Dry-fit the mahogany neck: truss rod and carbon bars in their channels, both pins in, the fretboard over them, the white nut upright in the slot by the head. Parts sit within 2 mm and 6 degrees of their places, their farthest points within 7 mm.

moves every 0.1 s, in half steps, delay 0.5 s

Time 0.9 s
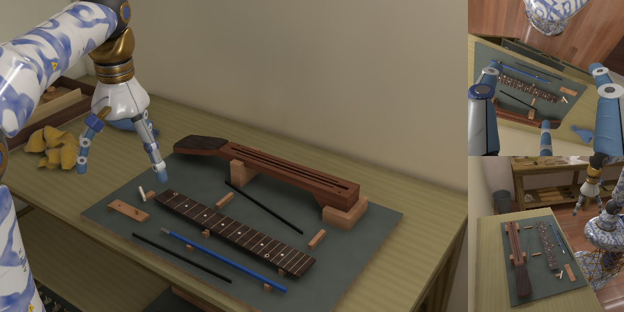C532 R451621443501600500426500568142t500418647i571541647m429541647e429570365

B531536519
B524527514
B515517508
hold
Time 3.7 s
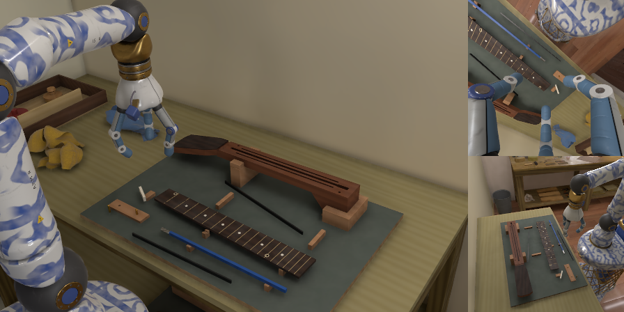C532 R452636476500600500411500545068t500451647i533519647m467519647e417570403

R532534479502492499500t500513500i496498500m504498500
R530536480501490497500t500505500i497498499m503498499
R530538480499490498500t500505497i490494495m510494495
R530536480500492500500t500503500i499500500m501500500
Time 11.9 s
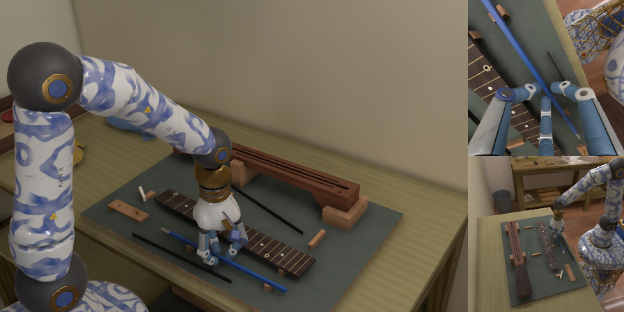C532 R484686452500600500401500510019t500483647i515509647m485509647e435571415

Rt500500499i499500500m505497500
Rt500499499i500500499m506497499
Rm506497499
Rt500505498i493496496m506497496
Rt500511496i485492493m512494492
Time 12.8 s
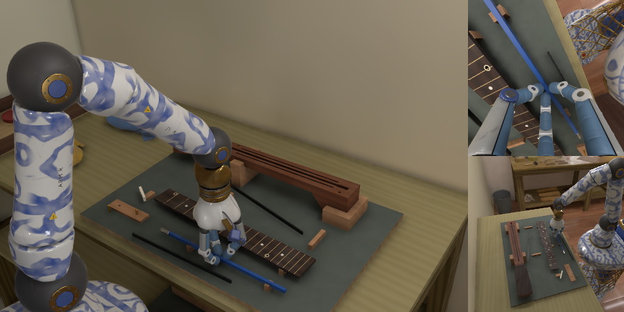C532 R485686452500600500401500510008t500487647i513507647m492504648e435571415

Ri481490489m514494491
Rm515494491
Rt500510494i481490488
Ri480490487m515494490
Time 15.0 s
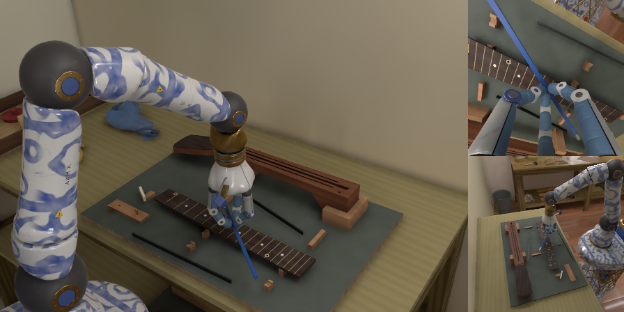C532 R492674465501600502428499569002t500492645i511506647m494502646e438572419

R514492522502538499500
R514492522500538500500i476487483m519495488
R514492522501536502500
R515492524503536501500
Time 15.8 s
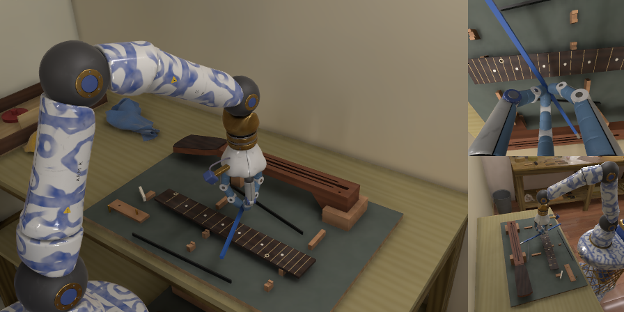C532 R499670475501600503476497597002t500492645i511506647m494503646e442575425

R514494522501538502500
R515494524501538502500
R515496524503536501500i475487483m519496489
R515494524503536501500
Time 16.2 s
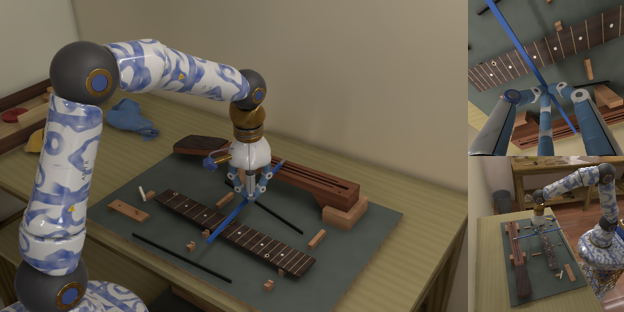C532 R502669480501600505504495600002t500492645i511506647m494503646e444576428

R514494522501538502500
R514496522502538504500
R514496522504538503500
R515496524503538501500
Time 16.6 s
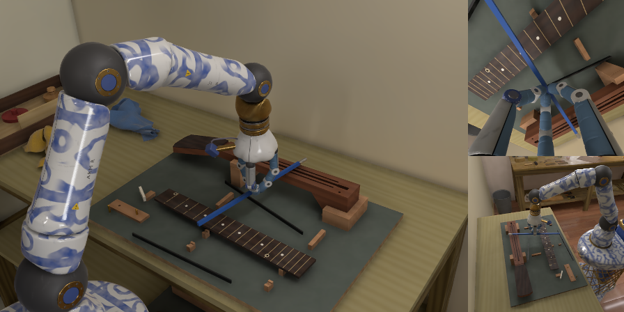C532 R505668485501600505532494595002t500492645i511506647m494503646e446578432

R513496525501536502500
R515496524501536502500
R514496522503538501500
R514496522504538503500t500512493i475487482m519497489
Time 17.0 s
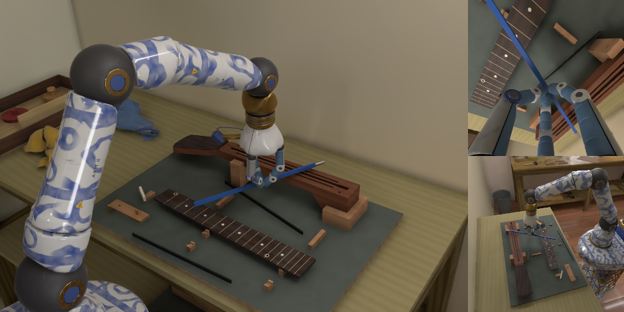C532 R508667490501600506557494582002t500493645i511506647m494503646e448581436

R514498522504538503500
R515498524502538504500
R515498524501536502500
R515498524501536502500
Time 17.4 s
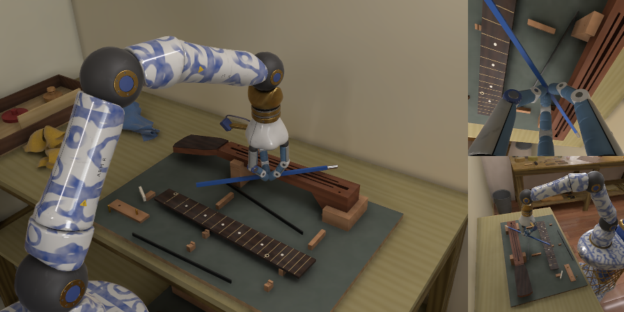C532 R511666495502600507578494563002t500493645i511506647m494503646e450583441

R514500522504538503500
R514500522504538503500
R514500522502538504500
R513502525502536504500
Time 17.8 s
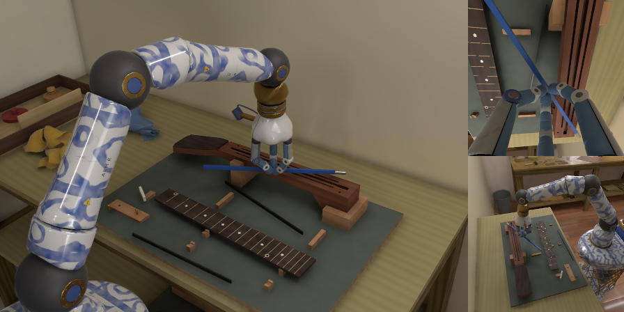C532 R514666500501600508592496538002t500493645i511506647m494503646e452586445

R514506522501530502500
R512510519501520502500t500511493i474486481m519498489
R507508514502512499500
R504504507
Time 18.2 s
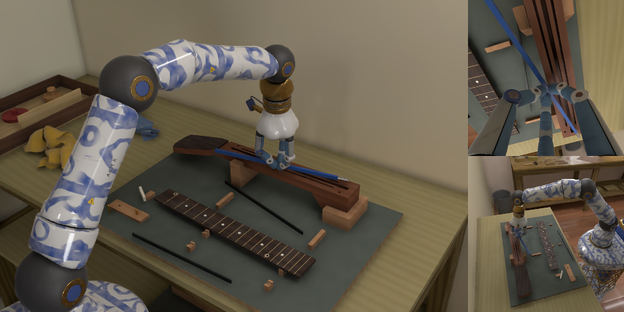C532 R517666506502600509599497511002t500493645i511507647m494503646e454590449

Rt500513493i478487485m518490486
hold
hold
hold
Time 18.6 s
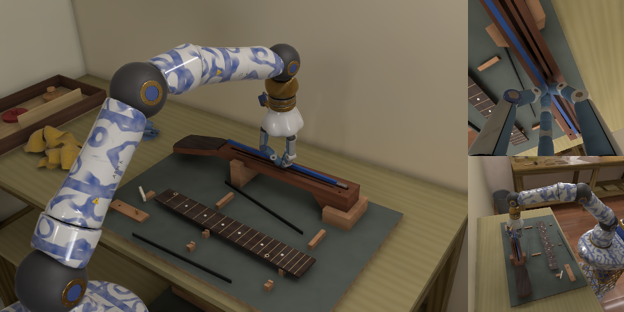C532 R520667510501600509600499491002t500493645i511507647m494503646e457595454

hold
hold
R503498501503496501500
R506496499504494500500
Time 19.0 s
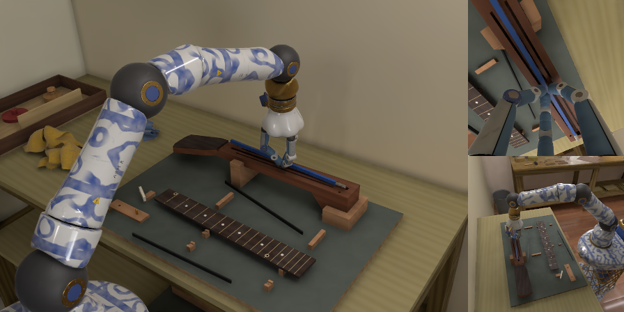C532 R520668511502599510599499490002t500492645i511506647m494502645e457595454

R506498499t500513492m518492488
R502502499
hold
R500502500
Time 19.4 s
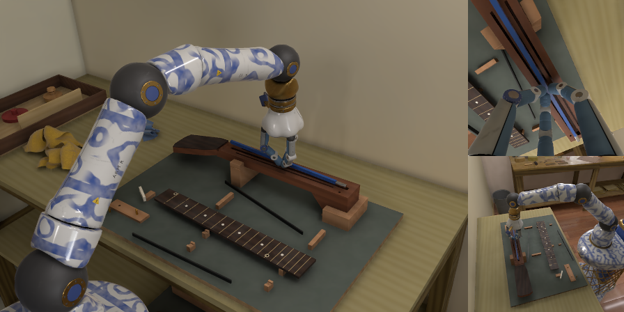C532 R520668511502599510600499490002t500492645i511506647m494502645e457595454

R500502500500502500500
hold
hold
R499502498
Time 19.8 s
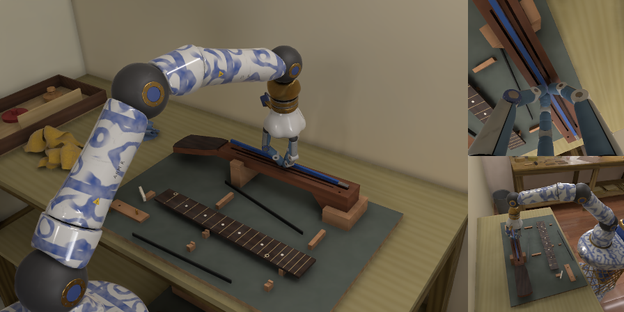C532 R521668511502599512600499492002t500492645i511506647m494502646e458595454

hold
R502502499
hold
Rt500514492m518493488
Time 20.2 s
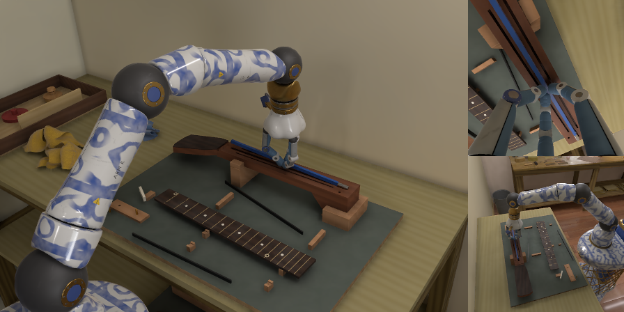C532 R521668511502599512600499492002t500492645i511506647m494502646e458595454

hold
R499500498
hold
hold
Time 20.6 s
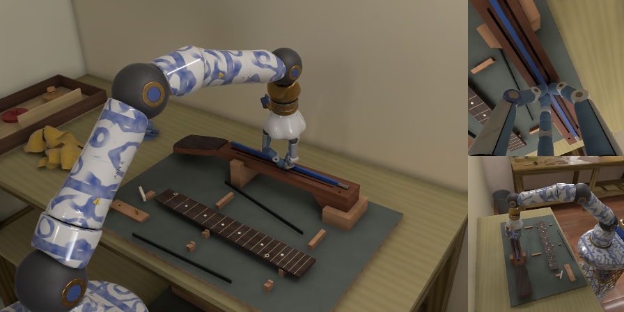C532 R521669511502599512600499492002t500492645i511506647m494502645e458595454

hold
R500492500503498501500
R498488501504498503500
R497492499504498503500
R500498500504500503500
R500502500
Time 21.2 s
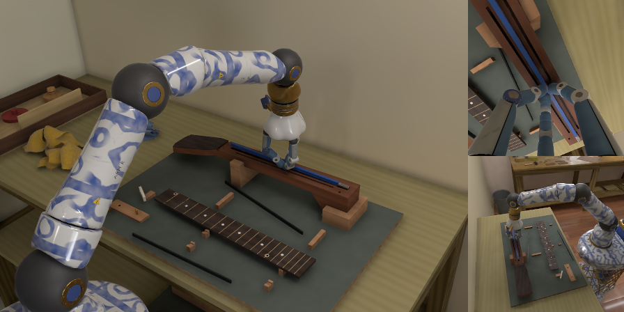C532 R521669510502599512600499492002t500493645i511506647m494502646e458595454

hold
hold
R500500500500502500500i478487485m518494488
R500502500
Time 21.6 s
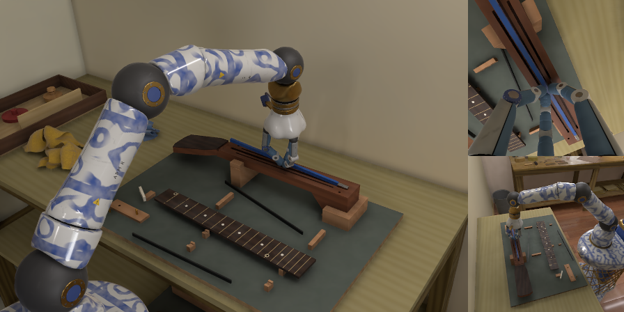C532 R521668511501599514600500493002t500493645i511506647m494502646e458595453

hold
R501502497
R501504497
R502502499
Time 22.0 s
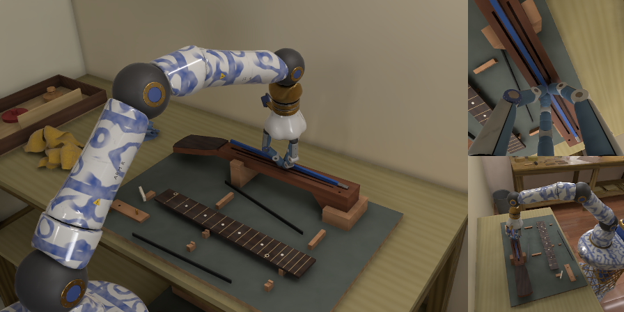C532 R521668511500599515600501492002t500493645i511506647m494502646e458595453

hold
hold
hold
hold
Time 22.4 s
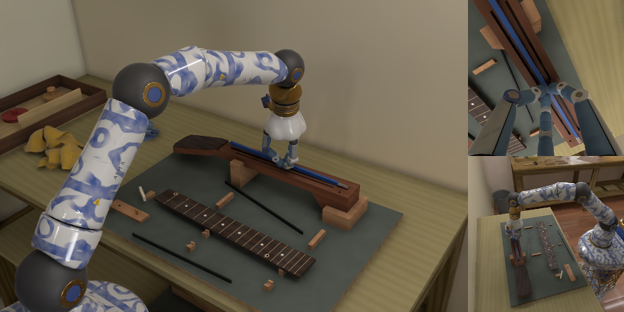C532 R521669511500599515600501492002t500493645i511506647m494503645e458595453

R501498497
R503498496
hold
Rt500514491m518495489
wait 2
R502500499t500507496i488493493m509497495
Rt500500501i499500500m500499500
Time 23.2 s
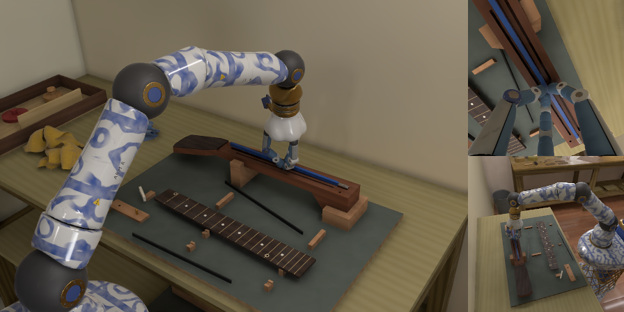C532 R521669510500599515600501492002t500492645i511506647m494502645e458595453

Rt500499500i501500500m499501500
Rt500499500i501501500m499501500
Rt500499499i501501499m499502499
Rt500498499i501501499m498502499
Rt500495500i502502499m493505500
R500500500t500495501
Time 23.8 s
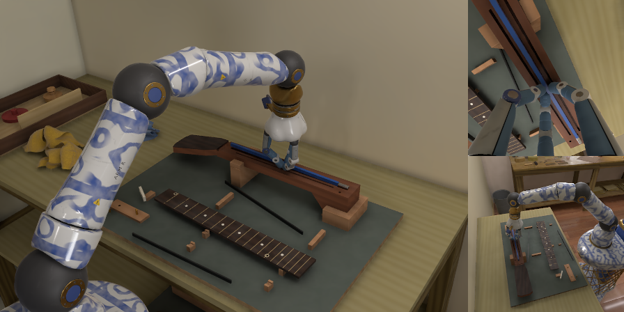C532 R521669510500599515600501492005t500491646i513506648m493502646e458595453

Rt500496501i500501500m496503501
Rm498502501
Rt500498500
Rt500499500
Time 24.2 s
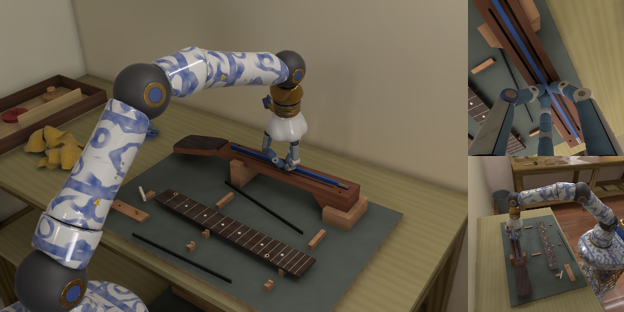C532 R522669510500599515600501492009t500489645i514507647m491504645e459595453

Rm499501501
hold
Rm499502502
R495498496500496500500t500501500i497499499m501500500
R487492489499490498500t500506498i491495496m507496497
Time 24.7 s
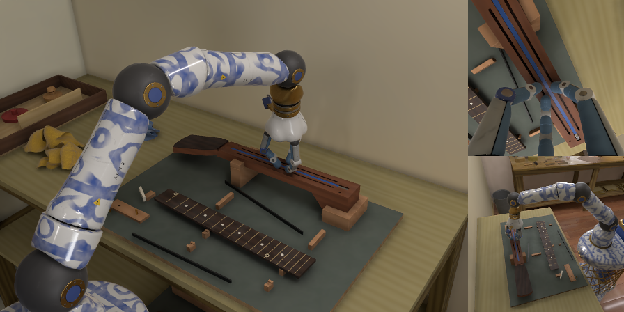C532 R522669510500599515600501492017t500483646i515509647m486508646e459595453

R479492482496482497500t500511495i485491491m513492492
R473496478495472496500t500512494i484491491m515491491
R473502478494464497500t500496502i506504503m494503503
R473508478494462497500t500494504
R473514478494464497500
R474516480492464497500i504502502
R477520483493462499500t500499500m499501501
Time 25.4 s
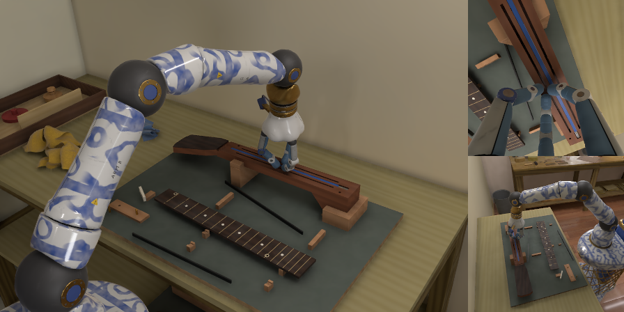C532 R519668508500599514600500499002t500489644i507504643m492504643e456592451

R481526485493462499500
R485530488492464497500
R486534491490464498500
R492534493493470499500
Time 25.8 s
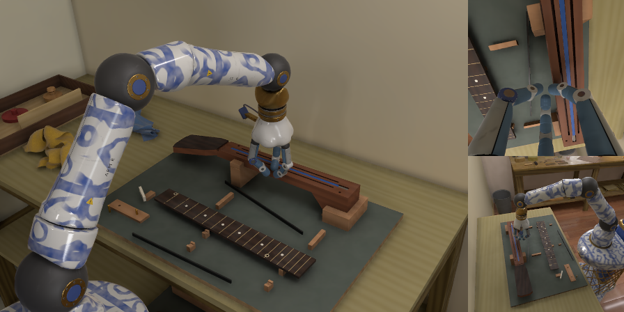C532 R513670503501600510597497526012t500486647i512507646m488506646e453588447

R495530496496480500500
R498520496497490499500
R500510500
R500502500500500500500
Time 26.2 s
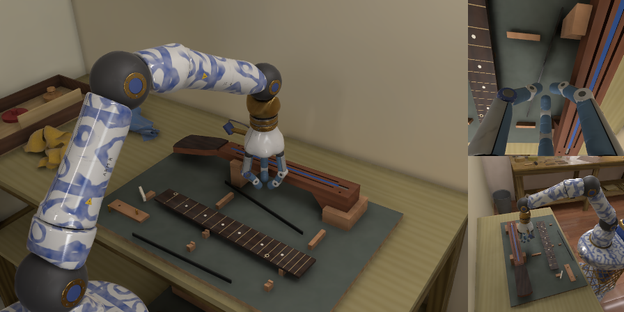C532 R509675500500600504586498551015t500485647i513508646m486507647e452587447

hold
hold
hold
R500500500
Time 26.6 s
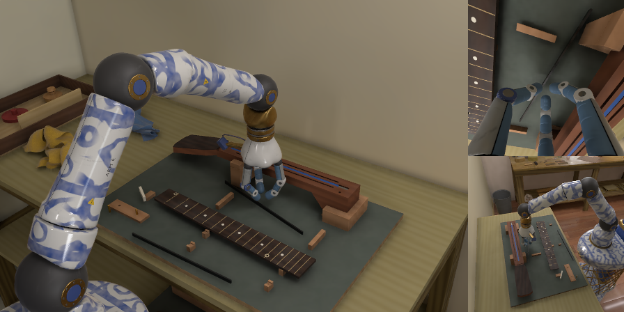C532 R508682498500600500576500565015t500485647i513508646m486507647e453589448

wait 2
R500508500
R499518498
R499522498
R500522500
R500518500
R500514500
R500508500
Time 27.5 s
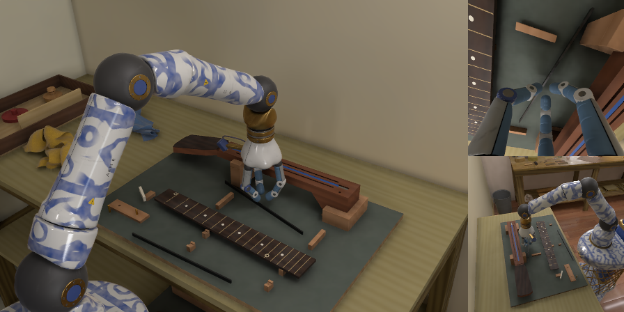C532 R507683499500600500576500565015t500485647i513508646m486507647e453589448

R500504500
hold
hold
Rt500505500i496498500m505498500
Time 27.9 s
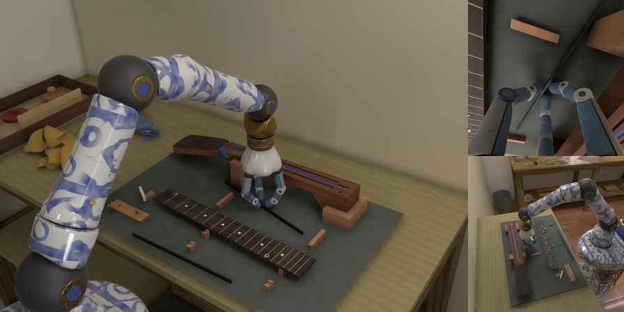C532 R507687498500600500576500565015t500485647i513508646m486507647e454590450

hold
R500500500t500505500i496498500m505498500
Ri496497500m505497500
Rt500500499i495497500m500499500
Rt500500499i495497499m500500499
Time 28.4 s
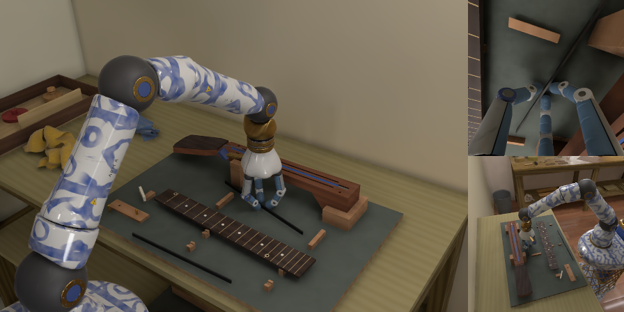C532 R507688498501600500576500565014t500485647i513508646m487507647e454590450

Rt500503499i498499498m503498498
Rt500508496i493496495m510494495
Rt500513494i488493492m515491492
Rt500515493i485490490m516490490
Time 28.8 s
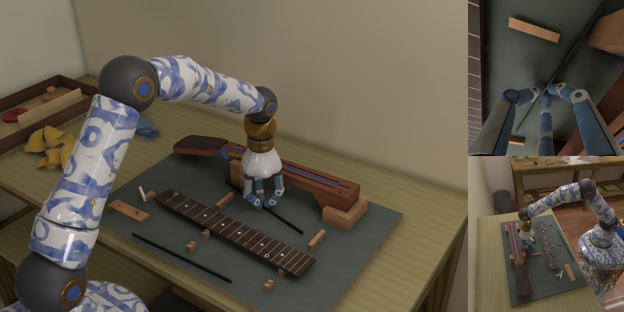C532 R508688498501600500576500565006t500489647i510506647m491506648e454590450

R500500500t500514493
Rm514490490
Rt500513493i487490491
hold
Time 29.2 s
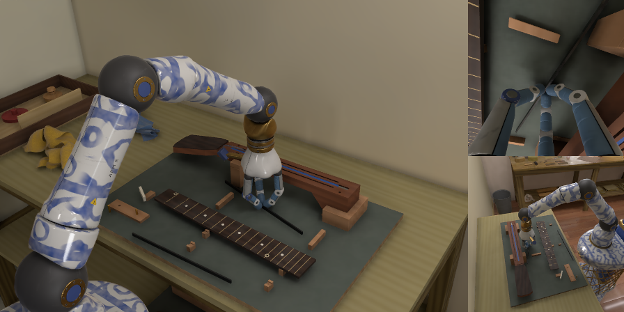C532 R507688498500600500576500565002t500490646i507505646m493505646e454590450

hold
R500482500
R501460502500498500500
R504434503501494502500i488489491m514489490
R507418505501490502500
R514410513501486502500i485491490m515490490
R521410523502484504500
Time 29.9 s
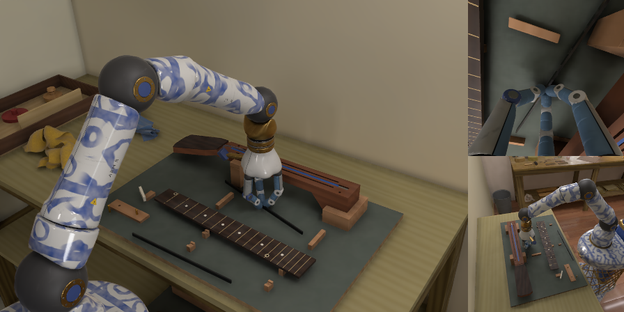C532 R507688498500600500576500565000t500491646i506505646m494504646e454590450

R538432539502482504500
R554460551504482503500
R556498555504484503500
R549526547502486504500
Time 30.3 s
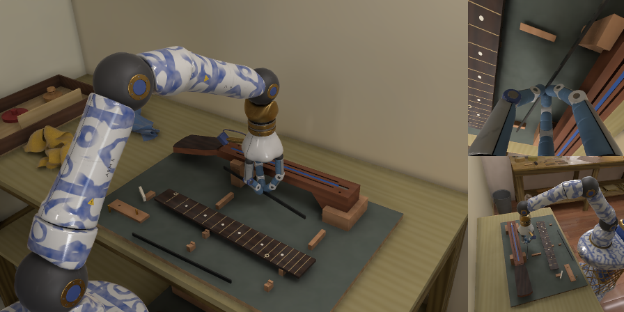C532 R508676499500600500573500568000t500490646i506504646m494504646e453588447

R535536533501492502500
R520530521502496499500
R506516508
hold
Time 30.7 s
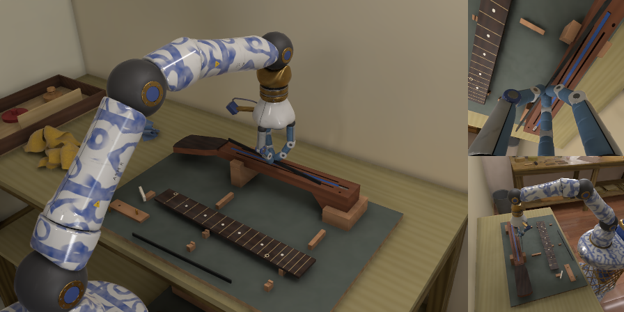C532 R516661507498600502564500577000t500491646i506505646m494504646e459594450

hold
hold
hold
hold
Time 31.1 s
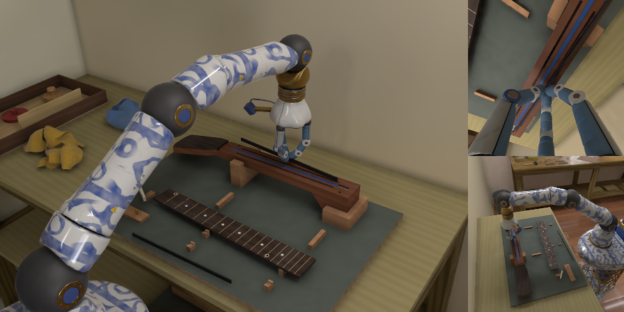C532 R523666515496600502559501581000t500491646i506505646m494504646e468606457

hold
R499502503498498501500
R500504504498496501500
R500506504498496501500
hold
R500502500
